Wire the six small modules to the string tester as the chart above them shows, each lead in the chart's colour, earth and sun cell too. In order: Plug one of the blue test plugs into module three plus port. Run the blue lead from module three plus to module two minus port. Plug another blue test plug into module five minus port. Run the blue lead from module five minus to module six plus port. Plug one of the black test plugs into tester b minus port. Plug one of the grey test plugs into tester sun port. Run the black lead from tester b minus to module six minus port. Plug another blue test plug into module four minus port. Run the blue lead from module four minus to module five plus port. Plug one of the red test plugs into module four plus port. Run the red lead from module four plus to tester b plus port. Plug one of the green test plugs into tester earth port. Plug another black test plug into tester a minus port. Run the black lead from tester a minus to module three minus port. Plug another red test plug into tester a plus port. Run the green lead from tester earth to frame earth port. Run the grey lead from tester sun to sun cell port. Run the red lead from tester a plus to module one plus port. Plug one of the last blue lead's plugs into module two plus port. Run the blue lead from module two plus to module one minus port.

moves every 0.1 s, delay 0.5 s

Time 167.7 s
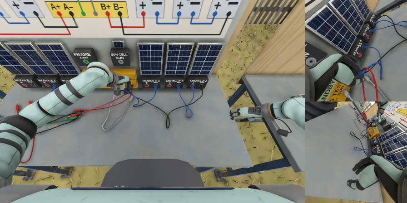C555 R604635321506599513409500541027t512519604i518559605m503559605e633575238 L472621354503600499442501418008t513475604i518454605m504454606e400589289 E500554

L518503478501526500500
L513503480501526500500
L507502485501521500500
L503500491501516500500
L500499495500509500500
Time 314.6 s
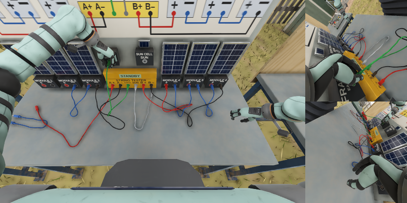C555 R604636321506599513409500542026t512520604i518558605m503558605e636546253 L450595371479597512402479499006t513470604i520454605m504450606e402558305 E500554

L494499511
L494499511
L495500511
L497501510
L499501505
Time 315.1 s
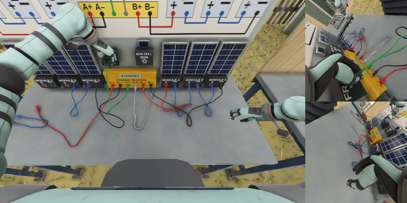C555 R604635322506599513409500542026t512520604i518558605m503558605e635546254 L449595374480597512402479500005t514469604i519452606m509449606e404558308 E500554

L501501499
L501501499500500500500
hold
hold
R489496501499498500500t500503500i500499500m500497500 L500498500t503471485i498521490m496514494
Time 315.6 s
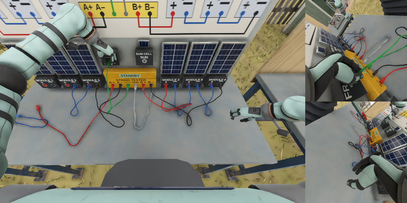C554 R604635322506599514409500542026t512520604i518558605m503558605e635547255 L449595375480597512402479500005t515468604i520451606m509448607e405558309 E500554

R476493504498497501500t500504500i500496500m500496500 Lt501489496i499507497m498504498
R464491507498497501500 L500497501t501500500i501499500m501500500
R455491508498497501500t501509498i500496499m501497499 L500496500t501501500i501499500m502499500
R451492508498497501500t500501500i500500501m501500500 L500493498t500501500i500498500m502498500
R451493508499497501500t500506498i500497499m500498499 L500488493t500501499i500498499m501498499
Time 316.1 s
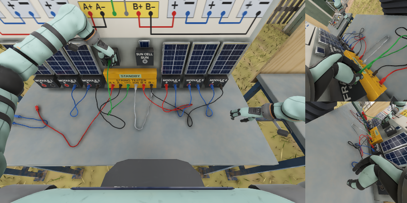C555 R604636321506599513409500542026t512520604i518558605m503558605e636547253 L450595373479597512402479500005t514468604i519452606m508449606e404558306 E500554

R451493507499498501500t501513495i500491497m500495498 L498484481501497499500t499505499i500494499m500495499
R450494506499498501500t500497501i500501500m500501500 L493485468501494497500t499509500i500491500m499493499
R450494507499498501500e486511532 L484496461500493496500i499493500m497496499
R450495507499498500500i500505502e483511534 L475509460500493496500m496499499
R450496508499498500500 L470518464500494496500i499499500m497501500
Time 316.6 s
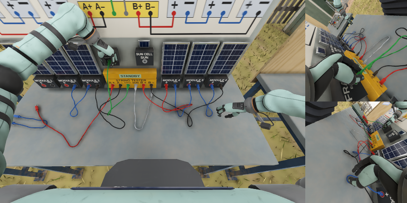C555 R584632324504599509407500536015t513527604i518554605m504554605e634549261 L450594372479597512402479500010t514471605i519449606m509447607e404557306 E500554

R451497508499498501500 L469523468500494497500m498501500
R452498508499498501500 L470526470500494497500
R452499508 L470527472500495497500m499500500
R452501508499499501500 L470527473500496498500
R452502507499498501500 L470528474500495498500
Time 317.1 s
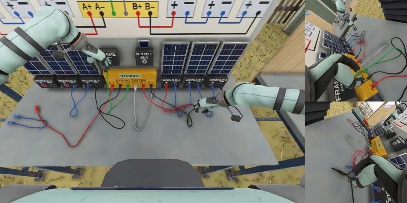C555 R557630329503600507405500532017t513525604i518554605m504554605e627555277 L444591356482598512402484490025t513479604i518441605m506441605e388556293 E500554

R453503507499497501500 L469529475500495498500
R453506507499498501500 L469530476500495498500
R454510508499498500500 L470530477501495498500
R456514508499497501500 L470530477501495498500
R462520506499497501500 L470530478501494498500
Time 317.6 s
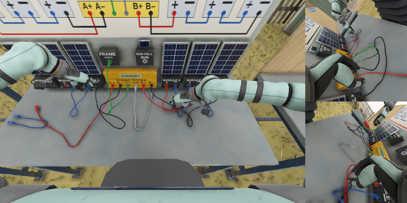C555 R530630334502600505404500529018t513524605i518555605m504555605e613563294 L428606340487598511403489479026t513480604i518441605m504441605e374559270 E500554

R471525504499497501500 L472529479501493497500
R484522502499498501500 L478523483502492497500
R495516500500499501500 L484516488502492497500
R501508500 L492508493501495499500
hold
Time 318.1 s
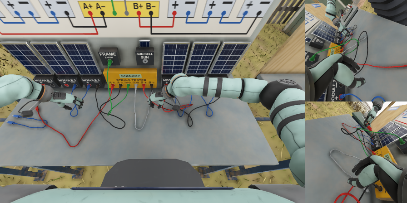C555 R504635339501600502403501524018t513524605i518555605m504555605e591572307 L411624328490599511405494470026t513480604i518441605m504441605e369559252 E500554

R502499500500500500500
L501498500500500500500
R500498499
R500499498 L501498499
R501505499
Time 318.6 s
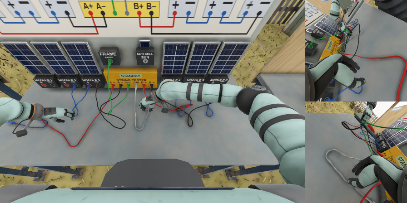C555 R495646340500600500402500521018t513524605i518555605m504555605e581579308 L400636320494599513409500458026t513480604i518441605m504441605e368562242 E500554

R502512499
R501515499
R501515500
R501511499
R501505499
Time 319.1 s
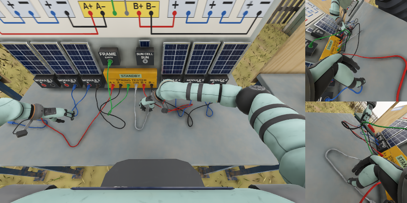C555 R495646340500600500402500521018t513524605i518555605m504555605e580579308 L399636320494599513410500457026t513480604i518441605m504441605e368562242 E500554

R501502499
hold
hold
Rt500504500i500497500m500498500
Rt500506500i500495500m500496500
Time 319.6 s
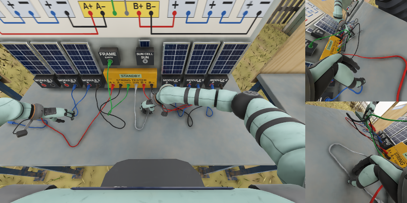C555 R495654340500600500402500521018t513524605i518555605m504555605e578584306 L399635320494599513410500457026t513480604i518441605m504441605e368562242 E500554

Ri500495500
Rt500506500i500495500m500496500
R501500499t500506500i500495500m500496500
Rt500506500i500495500m500496501
Rt500507499i500494500m500496500
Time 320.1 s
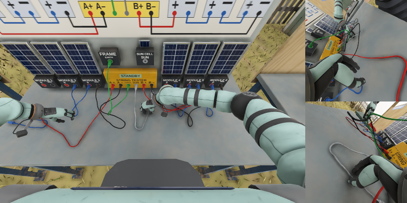C555 R495655341500600500402500521016t513525605i518553605m504554605e578584306 L399636320494599513410500457026t513480604i518441605m504441605e368562242 E500554

Rt500508499i500494499m500495500
R500499500t500507499i500494498m500494499
Rt500508499i500494498m500495500
R501500499t500503499m500494500
Rm500494500
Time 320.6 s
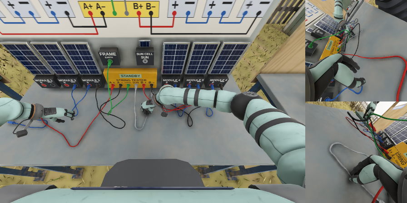C555 R495654341500600500402500521003t513532605i518546606m504548606e578584306 L399635320494599513410500457026t513480604i518441605m504441605e368562242 E500554

Rt501513496i499495498m500495497
Rt502522493i498491496m500494496
R502500499t503528490i498487494m501492495
R501500496
R500500492t503525490
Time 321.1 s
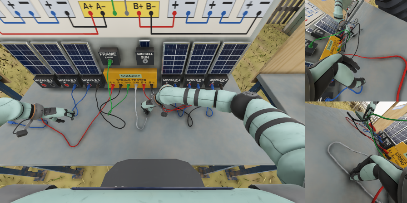C555 R495654341500600500402500521000t513533606i518541605m504543607e578584306 L399635320494599513410500457026t513480604i518441605m504441605e368562242 E500554

R499500484
R499500475
R499500469
R499500467
R498500466
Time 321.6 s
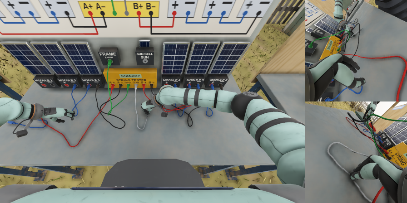C555 R495654340500600500402500521000t512536605i517541605m506542606e578584306 L399635320494599513410500457026t513480604i518441605m504441605e368562242 E500554

R498501467
R498501467
R498501467
R498501469
R498501472
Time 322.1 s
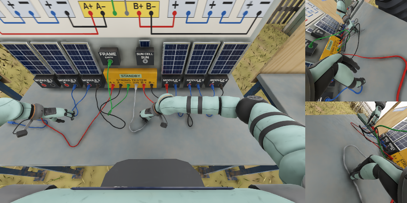C555 R494654328500600500402500521000t513536606i517541605m506542606e583586303 L399636320494599513410500457026t513480604i518441605m504441605e368562242 E500554

R499501479
R500501487
R501501493
hold
hold
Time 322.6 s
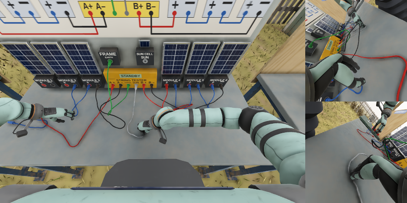C555 R492654310500600500402500521000t513536606i517541605m506542606e586592298 L399636320494599513410500457026t513480604i518441605m504441605e368562242 E500554

R501498499t502524490i499487494m498492495
R501497499t502515494i500494497m498497497
R501496499t502497499i501507500m499509500
R501492498t502487500i501516501m500514501
R501483498t501482500i500516501m500517501
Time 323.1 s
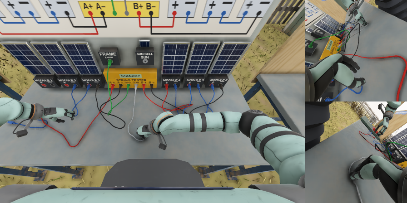C555 R491654305500600500402500521000t513536606i517541605m506542606e586595296 L399636320494599513410500457026t513480604i518441605m504441605e368562242 E500554

R501474499i499511500m500511500
R501465500
R501458499
R501459499
R500466499
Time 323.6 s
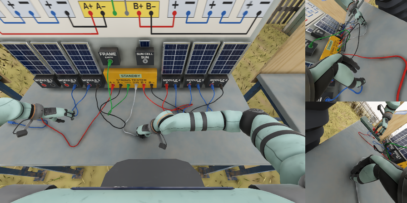C555 R491651305500600500402500521007t513532605i518551606m504550606e586594296 L399635320494599513410500457026t513480604i518441605m504441605e368562242 E500554

R501480499
hold
R501498499
hold
R501499499501501501500
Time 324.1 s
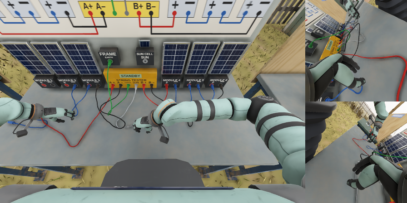C555 R491632305500600500402500521026t513520605i517559605m504559605e588584302 L399635320494599513410500457026t513480604i518441605m504441605e368562242 E500554

R501499500501506501500
R503499502502512500500
R508501507503519500500
R513503513503524500500
R517504519503525499500
R520506523503525499500
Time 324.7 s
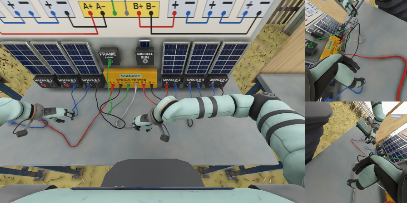C555 R492629305500600501403499523026t513520605i517559605m504559605e588582304 L399636320494599513410500457026t513480604i518441605m504441605e368562242 E500554

R522509526503526498500
R523510528504526498500
R522512527504526498500
R521514525503526497500
R518517521502526497500
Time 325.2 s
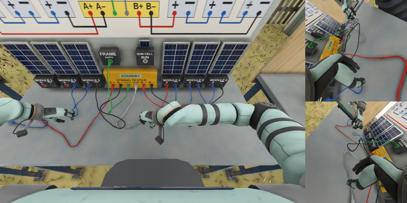C555 R497631313501600505419498559026t513520605i517559605m504559605e590588299 L399635320494599513410500457026t513480604i518441605m504441605e368562242 E500554

R514518516502525497500
R509516510502521497500e483516492
R505513504502515498500e485512494
R502507501501508499500e491507496
Re496503499
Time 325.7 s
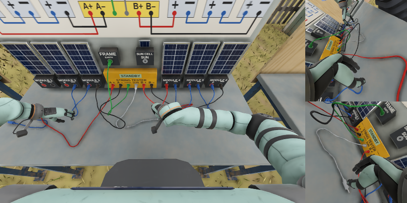C555 R509638328508599507457497590026t513520605i517559605m504559605e590596293 L399635320494599513410500457026t513480604i518441605m504441605e368562242 E500554

hold
hold
R501505498501501499500
R501511498501503498500
R501513499
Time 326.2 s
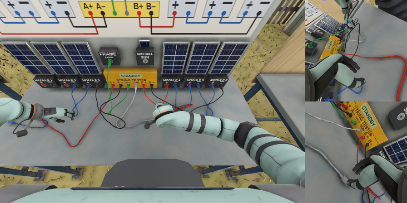C555 R512645332514599506485496599026t513520605i517559605m504559605e584603289 L399636320494599513410500457026t513480604i518441605m504441605e368562242 E500554

R501514500500501499500
R501512499500501499500
R501509499
R501506499e500498502
R501503499
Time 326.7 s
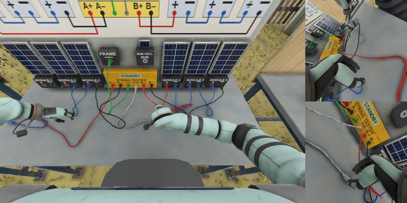C555 R512648332516599506487496599026t513520605i517559605m504559605e582604288 L399635320494599513410500457026t513480604i518441605m504441605e368562242 E500554

hold
hold
Rt500505500i500495500m500495500
hold
Rt500506500i500494500m500495500
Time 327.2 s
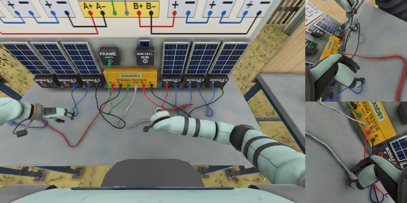C555 R512654332517598506488496599026t513520605i517559605m504559605e581605287 L399635320494599513410500457026t513480604i518441605m504441605e368562242 E500554

Rt501505500i500494500m500495500
Rt501505500i500494500m500495500
Rt501506500i500494500m500494500
Rt501506500i500494500m500494500
Rt501504499i500498499m500499499
Rt502511497i500494497m500498498
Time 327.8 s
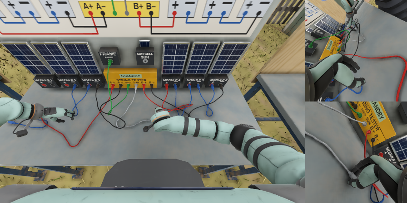C555 R512654332517598506488496599019t512523605i517554606m504554605e581605288 L399635321494599513410500457026t513480604i518441605m504441605e368562243 E500554

Rt502518493i500490495m500496497
Rt503522492i499488495m500494497
Ri499488495
Ri499487495m500493497
hold
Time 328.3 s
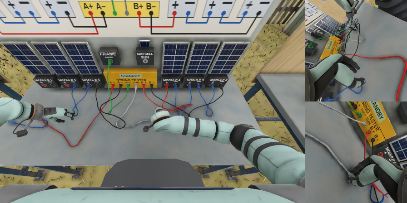C555 R512654332517598506488496599011t512525606i517548606m504549606e581605288 L399635321494599513410500457026t513480604i518441605m504441605e368562243 E500554

R501498499
R501493499
R501482499500497500500
R500469499500491501500
R498459502500484501500e514479516
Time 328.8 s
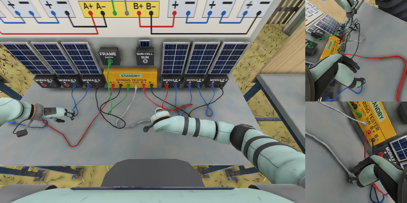C555 R512654332517598506488496599009t512527605i518547605m503549605e581605288 L399635321494599513410500457026t513480604i518441605m504441605e368562243 E500554

R495455504499479500500t503519493i498489495m501494497e515471522
R492454507499476500500t503521492i498487494e513467524
R489454510499475500500e510465524
R487455513498475500500i499487495e506464523
R486456515498475501500e502464521
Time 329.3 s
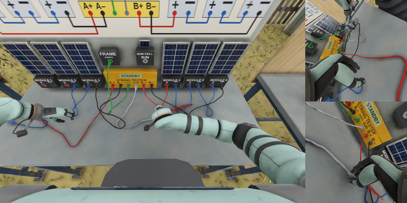C555 R512647332516599507482496598009t512527605i519547605m503548605e583603289 L399635320494599513410500457026t513480604i518441605m504441605e368562242 E500554

R485458518499475501500
R484460520499475500500
R484463523499474500500
R484466526499473500500
R486471528499473500500
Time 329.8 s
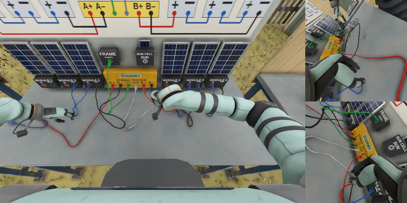C555 R507623337512599511441498581008t512527605i518547605m504549605e589585301 L399636320494599513410500457026t513480604i518441605m504441605e368562242 E500554

R489476530499473500500
R493482529500475500500
R496489526500478500500
R499495521500484500500
R501498513
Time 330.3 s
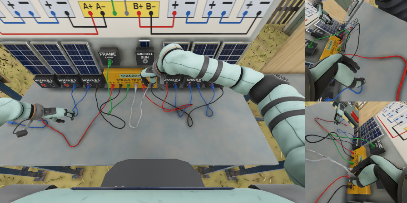C555 R497602350506599513410500543008t512527605i519547606m504549605e585568311 L399636320494599513410500457026t513480604i518441605m504441605e368562242 E500554

R502498506501498500500
Rt504517494i498488495m500494498
Rt503515496i498490496m500495499
R501499499t503515495
hold
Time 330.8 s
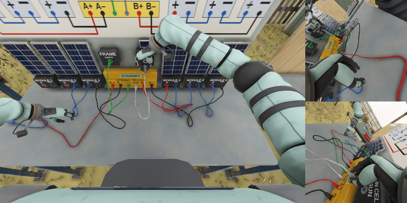C555 R493595364501599513400500503008t512527605i519547606m504549605e571562315 L399636320494599513410500457026t513480604i518441605m504441605e368562242 E500554

hold
hold
hold
R501499500503501501500
R501499501505501501500
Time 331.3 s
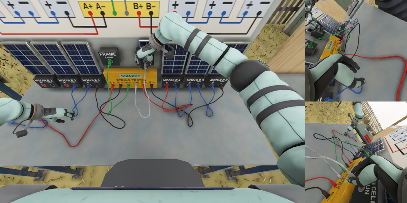C555 R493594367500599513400500499009t512527605i518548606m503548605e569561316 L399635320494599513410500457026t513480604i518441605m504441605e368562242 E500554

R501499502504501500500
R501499504
R501499504500500500500
R501499503
R501498502
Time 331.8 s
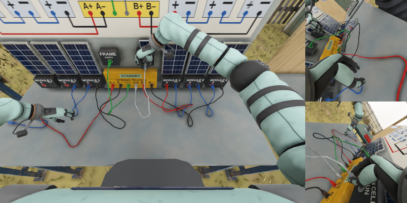C555 R493595367500599515400500500009t513527605i518548606m503548606e570562316 L400636320494599513410500457026t513480604i518441605m504441605e368562242 E500554

R501498502
R501498502
R502498502t501516495m500496498
R502499503t500517494i499488495m500495497
R502499505t501519493i499487494m501494497
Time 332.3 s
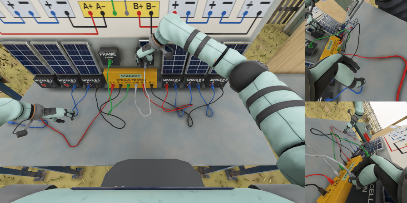C555 R492595370500598518400500501009t513527605i518548606m503548606e569562316 L399636320494599513410500457026t513480604i518441605m504441605e368562242 E500554

Rt501520492i499486494
R502499499
hold
hold
hold
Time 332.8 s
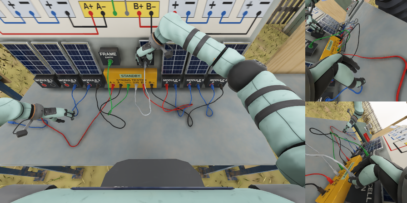C555 R492595371500598518400500500009t513527605i517548606m503548605e568561316 L400635320494599513410500457026t513480604i518441605m504441605e368562243 E500554

hold
hold
R501498499t501514495i500490496m499496498
R501498500
R501498501m500496498
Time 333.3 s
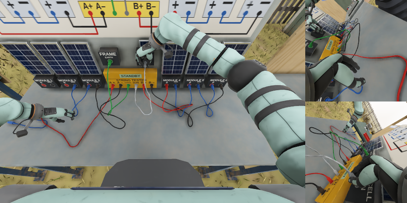C555 R492595371500598518400500501008t512527604i517548605m504548605e568561316 L400636320494599513410500457026t513480604i518441605m504441605e368562242 E500554

R501498502t501516495i500489496
Rt501518494i500488495m500495498
Rt501519494i500487495
Rt501520493i499486494m500494497
Ri499486494
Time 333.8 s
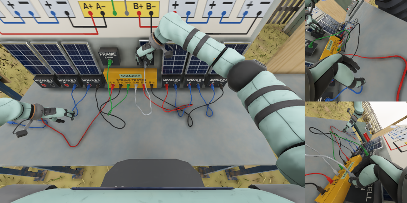C555 R492595371500598518400500501009t512527604i517548605m503548605e568561316 L399636320494599513410500457026t513480604i518441605m504441605e368562242 E500554

Rt500515495i500489496m501496498
R502499501t500505499i501496499m500499500
R502499502t500499500i500501500m500501500
R502498502t500499500i500501500m499501500
R502498501500500500500t499498500i500502500m500502500
